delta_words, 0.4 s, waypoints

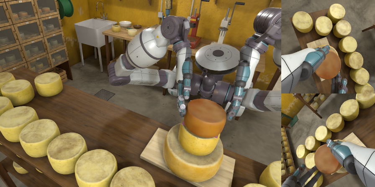R 252 357 539, 83 38 -41, -53 75 -38, 34, tips 72 128 92, 39 176 120, 8 188 127. L 238 332 514, -87 49 12, -42 -84 35, 36, tips 72 -128 92, 38 -178 119, 6 -190 125. Camera 694, 2 58 81, 100 -4 0

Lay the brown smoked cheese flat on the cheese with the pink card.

R left 21 up 4 away 8 tipnear 1 ccw 3 tipright 3 close 13t500500500i498484514m501490511 L right 24 up 3 near 6 tipaway 1 cw 2 tipleft 4 close 14t500500500i498513513m503518517
